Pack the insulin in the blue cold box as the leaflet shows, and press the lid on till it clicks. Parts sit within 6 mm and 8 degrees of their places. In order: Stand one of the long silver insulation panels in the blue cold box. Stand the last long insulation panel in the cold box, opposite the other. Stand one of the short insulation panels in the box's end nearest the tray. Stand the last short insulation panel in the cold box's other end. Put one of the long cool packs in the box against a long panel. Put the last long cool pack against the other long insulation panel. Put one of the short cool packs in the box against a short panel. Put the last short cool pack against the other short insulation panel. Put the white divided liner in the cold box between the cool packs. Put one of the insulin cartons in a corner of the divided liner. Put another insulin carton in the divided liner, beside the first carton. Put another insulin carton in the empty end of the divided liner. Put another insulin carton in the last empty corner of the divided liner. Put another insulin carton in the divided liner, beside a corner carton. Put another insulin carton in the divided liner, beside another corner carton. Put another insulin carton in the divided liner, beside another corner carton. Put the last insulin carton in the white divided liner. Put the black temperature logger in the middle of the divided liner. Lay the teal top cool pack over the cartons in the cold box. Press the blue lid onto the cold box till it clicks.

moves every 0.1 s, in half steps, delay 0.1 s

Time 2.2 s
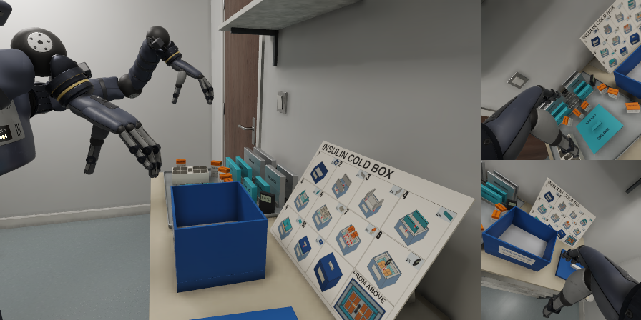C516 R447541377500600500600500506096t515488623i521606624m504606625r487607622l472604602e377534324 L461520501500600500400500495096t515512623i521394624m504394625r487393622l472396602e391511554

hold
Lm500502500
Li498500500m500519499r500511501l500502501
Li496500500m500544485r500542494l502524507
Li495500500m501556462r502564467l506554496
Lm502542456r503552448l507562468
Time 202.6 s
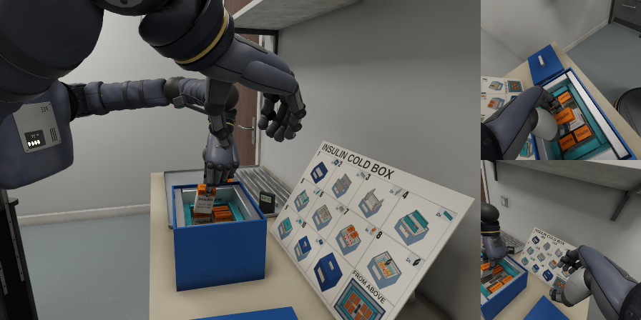C516 R502516339502588547585474546044t515517624i521576625m504576625r487576621l473579609e416514328 L482564414479595521480474594011t515471624i515436626m506455563r490457556l478458551e451513496

L499534502
L499528504498498499500
L496520505
L497514503
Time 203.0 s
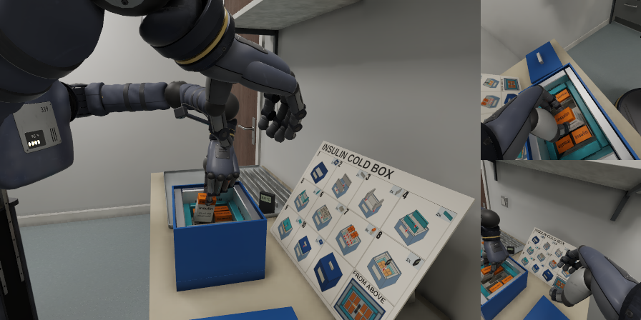C516 R503516339502588547585474546044t515517624i521576625m504576625r487576621l473579609e416514328 L482571414478595521479475594011t515471624i515436626m506455563r490457556l478458551e451516497

L503510499
L506510496
L507508494
L506508496
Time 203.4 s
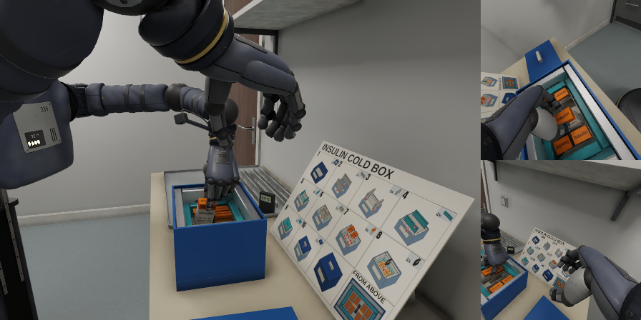C516 R502516339502588547585474546044t515517624i521576625m504576625r487576621l473579609e416514328 L482574414478595520478475594011t515471624i515436626m506455563r490457556l478458551e451518497

L499510504494500493500
L489508511488500487500
L490504509491500490500
hold
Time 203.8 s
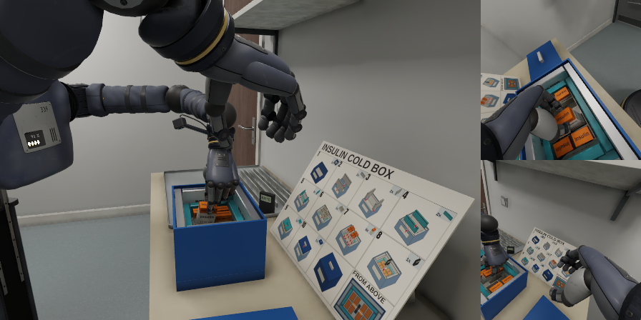C516 R502516339502588547585474546044t515517624i521576625m504576625r487576621l473579609e416514328 L482576414483597516477480595011t515471624i515436626m506455563r490457556l478458551e451519500

L500500500
hold
L499502502498500499500e500496504
L489510511487500489500e494498538
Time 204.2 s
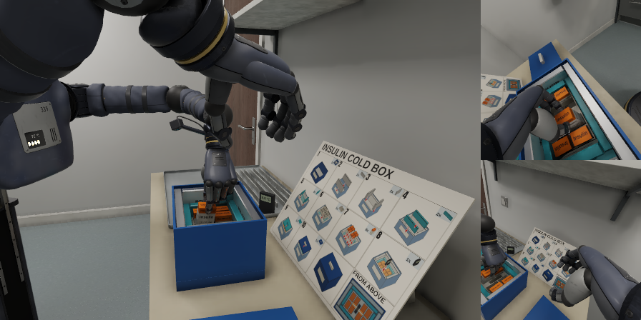C516 R503516339502588547585474546044t515517624i521576625m504576625r487576621l473579609e416514328 L482576415484598515477482596011t515471624i515436626m506455563r490457556l478458551e451519502

L479518520478500479500e489508571
L479522522480500479500
L486518514482500485500t502492498i501508498
L491516505t500497499i500503499
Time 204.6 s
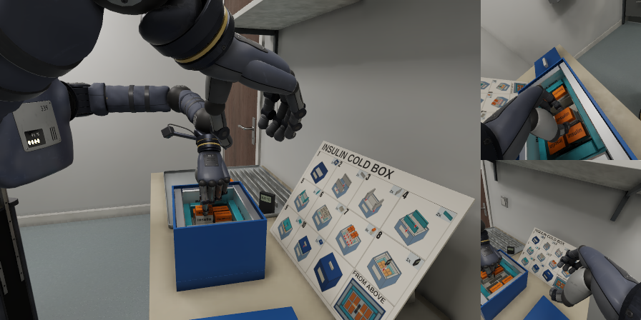C516 R502516340502588547585474546044t515517624i521576625m504576625r487576621l473579609e415513327 L479580418498600502476498597011t515471624i515436626m506455563r490457556l478458551e448522515

L497504501499500497500t500501500i500499500
Lt500502500i500498500
L500500500500500500500t500503500i500497500
Lt500505500i500496500
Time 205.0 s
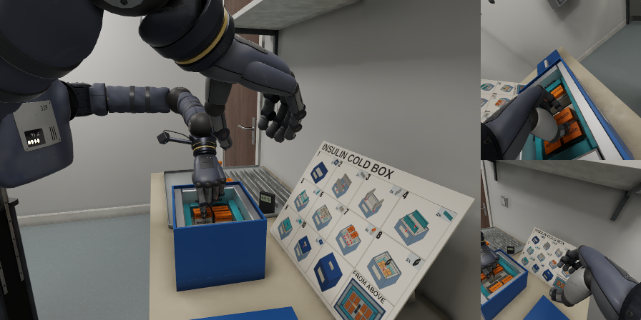C516 R502516339502588547585474546044t515517624i521576625m504576625r487576621l473579609e415514327 L478581418500600499476501597013t515472624i515434626m506455563r490457556l478458551e448522516

Lt500506500i500496499m500501505r500502504l500502504
Lm500501506r500501503l500501503
Lt500505501i500499500m500500507r500502507l501502506
Lm500500506r500501504l501500503
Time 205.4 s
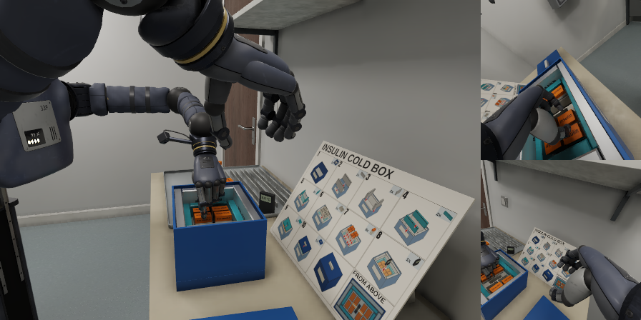C516 R502516339502588547585474546044t515517624i521576625m504576625r487576621l473579609e415514327 L478581418500600499476501597019t515477624i515429625m506456567r490459559l478460554e448522516

L499498502t500506500i500498500m500500505l500500503
L500480506t500505500m500500502r500500502l500500502
L500456511t500503500m500500502r500500502
L499440525500504500500t500498500r500500502
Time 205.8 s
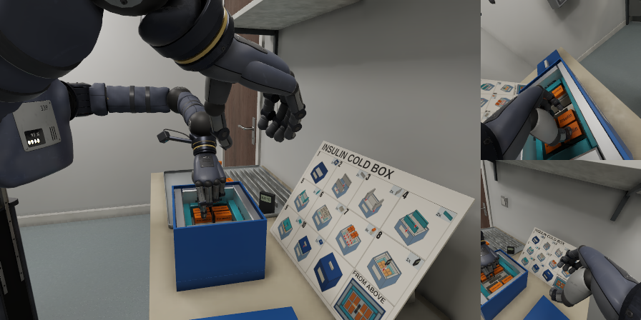C516 R502516339502588547585474546044t515517624i521576625m504576625r487576621l473579609e415514327 L478579418500600499476501597025t515482624i515428625m507456573r490460563l478460557e448521517

L498438542501506498500t500496500r500500502l500500501
L499446562501506498500r500500502e480478550
L499454579501508498500e470480566
L500466594501512498500l501501501
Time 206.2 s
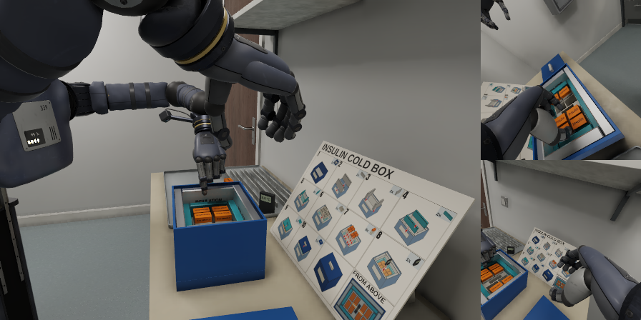C516 R502516339502588547585474546044t515517624i521576625m504576625r487576621l473579609e415513327 L478567427501600500479501598023t515480624i515427625m507456574r490460565l478460559e445516525

L498476603501512498500
L500484605501512498500
L497492606501512498500e452510567
L497498606501512498500e450508562
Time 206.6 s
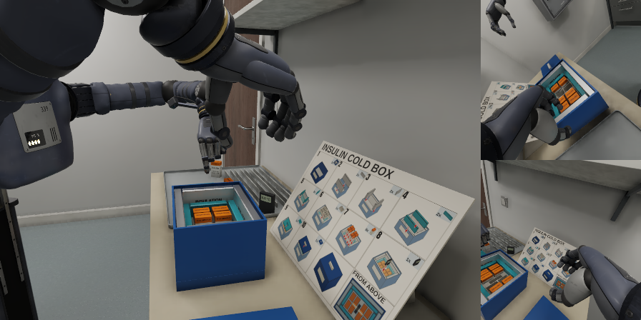C516 R503516339502588547585474546044t515517624i521576625m504576625r487576621l473579609e416514328 L478561449503600500488501599022t515479624i515427625m507456574r490460566l479461560e436517541

L499502607501512498500e448506557
L499506607501512498500
L499508607501512498500
L499512607501512498500
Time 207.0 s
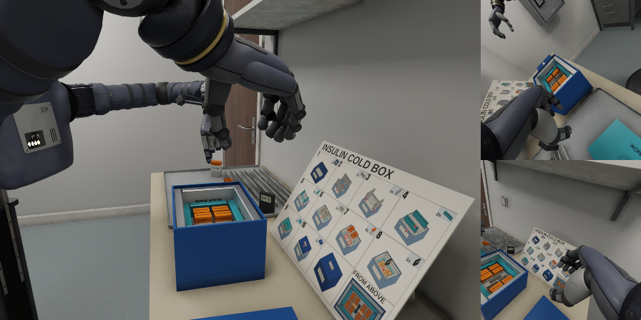C516 R502516339502588547585474546044t515517624i521576625m504576625r487576621l473579609e416514328 L478561473505600499497501600022t515479624i515427625m507456574r490460566l479461560e424519555

L499512607501512496500
L499514607501512496500e454502529
L500514605501512498500
L500516605501512498500
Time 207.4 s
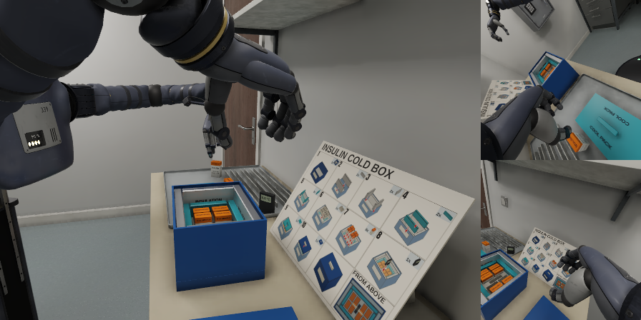C516 R502516339502588547585474546044t515517624i521576625m504576625r487576621l473579609e416514328 L477564497508600499506501600022t515479624i515427625m507456574r490460566l479461560e412521563

L498518604501514496500
L497520606501514496500
L500520605501512498500
L500522605501510498500
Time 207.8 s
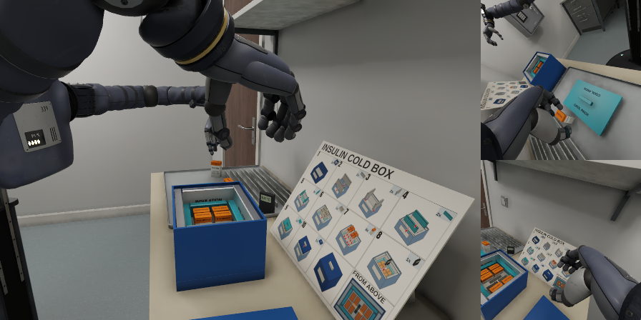C516 R502516339502588547585474546044t515517624i521576625m504576625r487576621l473579609e416514328 L477567520510599498516501599022t515479624i515427625m507456574r490460566l479461560e405522567

L498526603501512498500
L498532603501512496500e499500502
L500536599501512496500e508498497
L499540585501510498500
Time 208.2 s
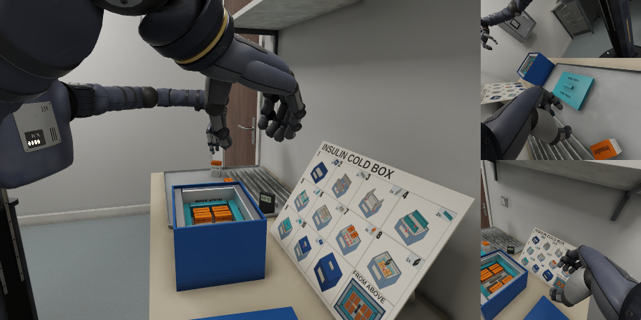C516 R502516339502588547585474546044t515517624i521576625m504576625r487576621l473579609e416514328 L477573544512599496524501597022t515479624i515427625m507456574r490460566l479461560e403523568

L500544566501508498500
L499538540
L500526517
L501514503
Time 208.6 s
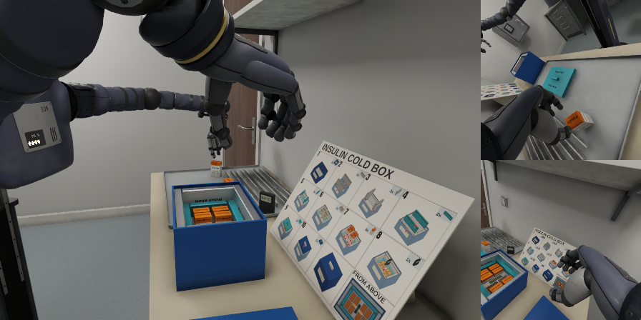C516 R503516339502588547585474546044t515517624i521576625m504576625r487576621l473579609e416514328 L476582559513599495530501595022t515479624i515427625m507456574r490460566l479461560e406525566

L500504500
hold
hold
L498512499500502500500
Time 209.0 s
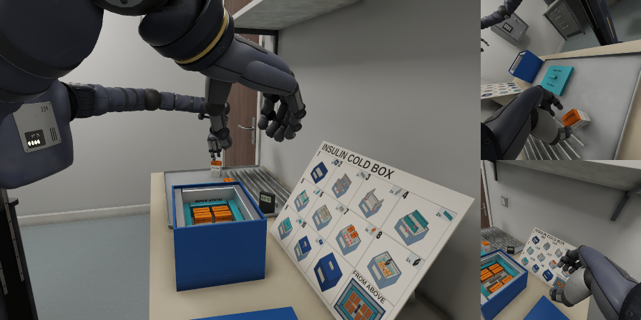C516 R502516339502588547585474546044t515517624i521576625m504576625r487576621l473579609e416514328 L477584559513599496530500595022t515479624i515427625m507456574r490460566l479461560e407525566

L497524501500504500500t500496500i500503500
L497526501t500497500
L500524500t501492499i501507499m500500498r500500497l500500498
L500514500t500499500i500501500m500500501r499500500l500499500
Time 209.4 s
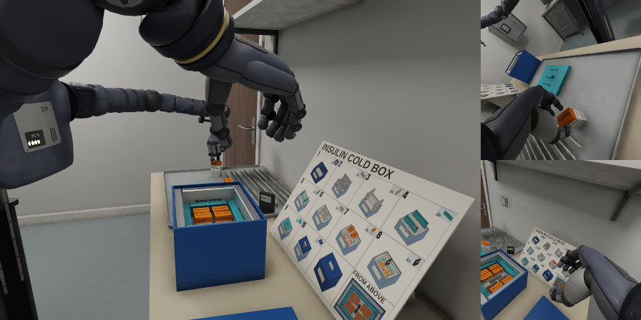C516 R502516339502588547585474546044t515517624i521576625m504576625r487576621l473579609e416514328 L476589559513599496532500595018t515476624i515430625m507456574r490460566l479461560e408527566

Lt500496499i500504499m499500500r500500499l500500499
Lt499502501i499498501m500500501r500500501l500500501
Lt499498500i499502500r500500501
Lt500497501i500502501m500500501
Lt500495500i500505500
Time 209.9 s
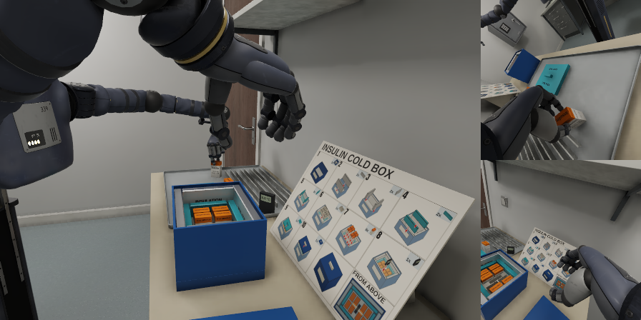C516 R502516339502588547585474546044t515517624i521576625m504576625r487576621l473579609e416514328 L476590559513599496532500595014t515474624i515432625m507456574r490460566l479461559e408527565

Lt500495500i500505500
Lt500498499i500502499
Lt501494498i501506498m500500499r500500499l500500499
Lt501490497i502510497m500500497r500500497l501500497
hold
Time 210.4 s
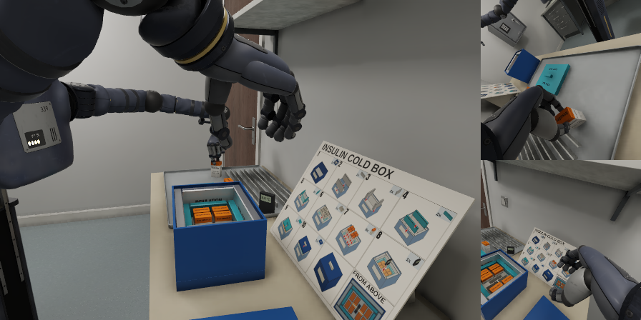C516 R502516339502588547585474546044t515517624i521576625m504576625r487576621l473579609e416514328 L476590559513599496532500595011t515471624i515434625m506456574r490460566l478461559e408527565

L501496498m500500497r500500497
L501478492m500500497r500500497l501499497
L501456481498498499500m500500497
L501442460496496499500m500500497r500500497
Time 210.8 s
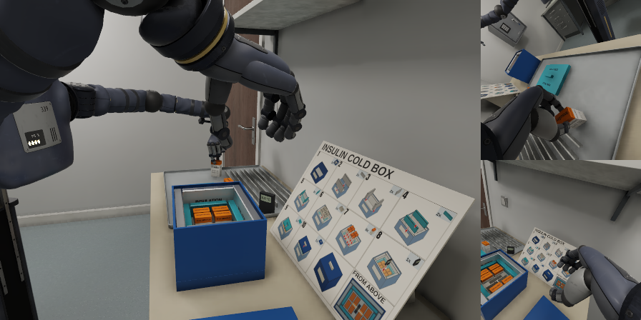C516 R503516339502588547585474546044t515517624i521576625m504576625r487576621l473579609e416514328 L476588559513599496532500595010t515470624i516435625m506456571r490460562l479461556e408527566

L503438437496494499500m500500497r500499497l500500498
L505440420496490499500
L507446410494490498500m500500497r500499497l500500498
L507454404494490500500
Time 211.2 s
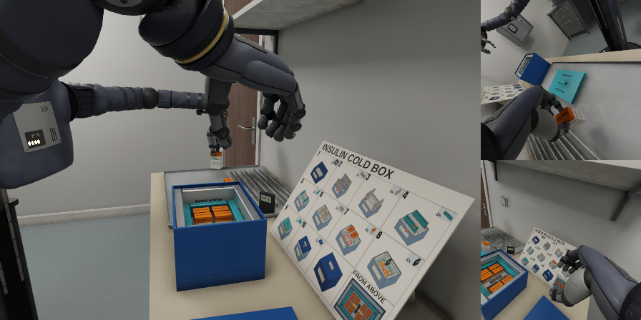C516 R502516339502588547585474546044t515517624i521576625m504576625r487576621l473579609e416514328 L477575546514599494527502596010t515470624i516435625m506456567r490459559l479460553e404524568

L508458402492490499500m500500497r500499498l500499499e502490501
L507460400493490497500e504488500
L507464400494488498500
L507468400494488498500m500499499r499499499l500499499
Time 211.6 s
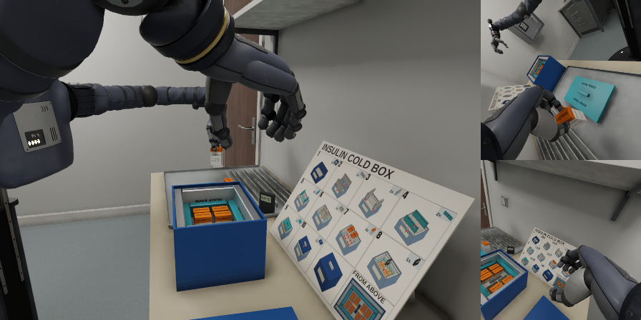C516 R503516339502588547585474546044t515517624i521576625m504576625r487576621l473579609e416514328 L479565524516598491519506598010t515470624i516435625m506456564r490458557l478459552e404522568

L508468398493490497500
L508468398493490497500
L508472398493488497500e532492485
L508472398493488495500e532488478
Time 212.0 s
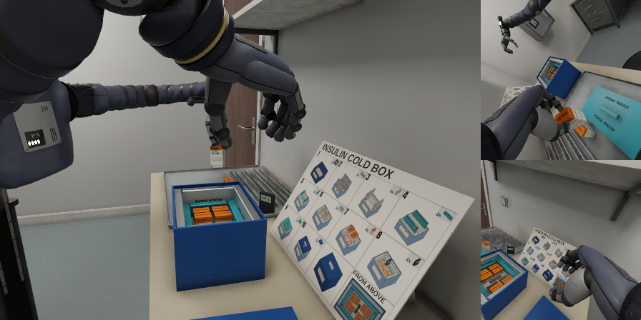C516 R502516339502588547585474546044t515517624i521576625m504576625r487576621l473579609e416514328 L481558501518598488511510599010t515470624i516435625m506455563r490458556l478458551e409521565

L507474395493490495500e537490476
L507476395493490495500e541490471
L509476396493488495500
L506478397494488498500
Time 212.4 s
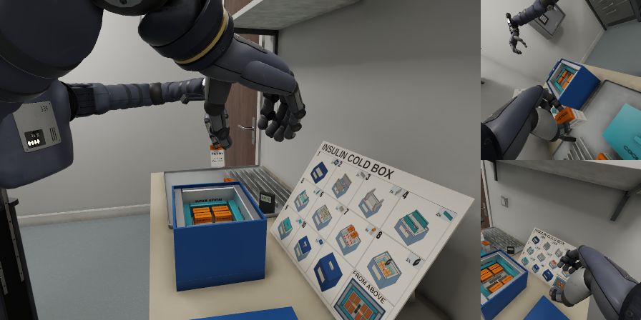C516 R502516339502588547585474546044t515517624i521576625m504576625r487576621l473579609e416514328 L483553478522596486503514599010t515470624i516435625m506455563r490458556l478458551e417519560

L507480395494488498500
L507484395493488495500e549482451
L507488395493490495500e549480446
L507492393493490495500e550480438
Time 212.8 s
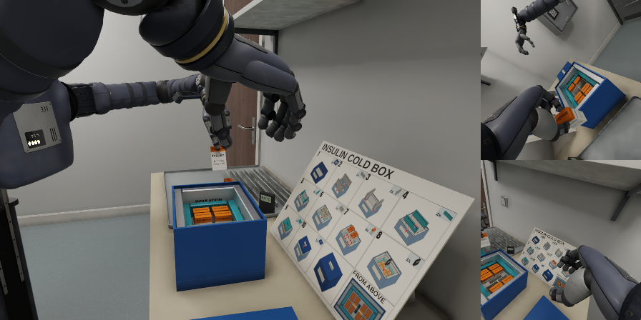C516 R502516339502588547585474546044t515517624i521576625m504576625r487576621l473579609e416514328 L485548455526595484494518598010t515470624i516435625m506455563r490458556l478458551e428516550

L507498393494488493500e548478433
L507506395496488494500e544482431
L507514400495488496500e541486428
L506526412495490496500
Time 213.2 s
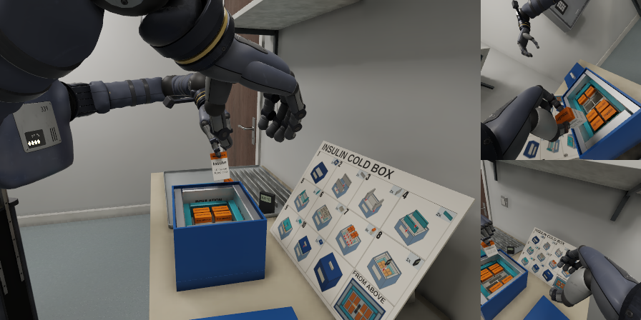C516 R502516339502588547585474546044t515517624i521576625m504576625r487576621l473579609e416514328 L487548431531594483487522597010t515470624i516435625m506455563r490458556l478458551e439511535

L505538427495492496500
L505552448497494497500
L504558467499496497500
L500548483
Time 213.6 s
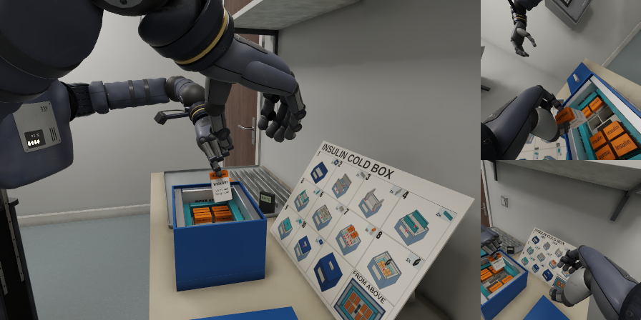C516 R502516339502588547585474546044t515517624i521576625m504576625r487576621l473579609e416514328 L488556414534592482482525595010t515470624i516435625m506455563r490458556l478458551e445513522

L500530494498498499500
L500514500
Lt502490498r500499500
hold
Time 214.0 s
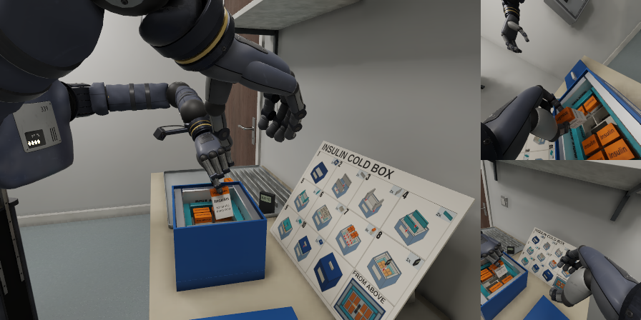C516 R502516339502588547585474546044t515517624i521576625m504576625r487576621l473579609e416514328 L489564412534592482480526595010t515470624i516435625m506455563r490458556l478458551e447518520

hold
hold
L502516501500498496500e501504498
L504534501498496493500
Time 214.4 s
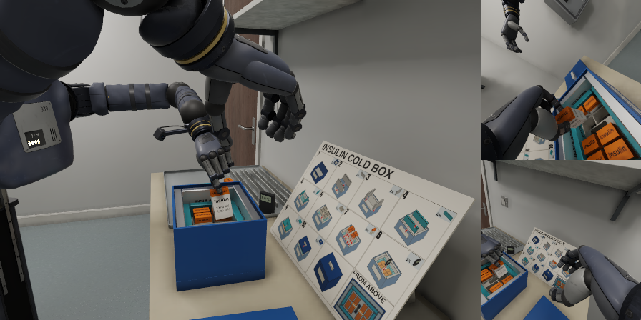C516 R502516339502588547585474546044t515517624i521576625m504576625r487576621l473579609e416514328 L489564412534592482480526595010t516470624i516435625m506455563r490457556l478458551e447518520

L505538498
L506530496
L501520496
L498514499
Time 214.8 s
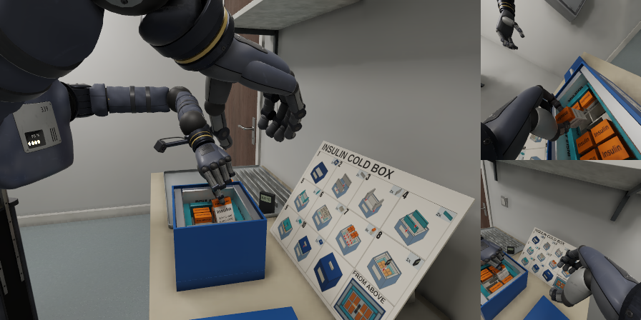C516 R503516339502588547585474546044t515517624i521576625m504576625r487576621l473579609e416514328 L490571411537591482480527594010t516470624i516435625m506455563r490457556l478458551e447522519

L497510503
L494508504
L493508506
L494510504502500501500
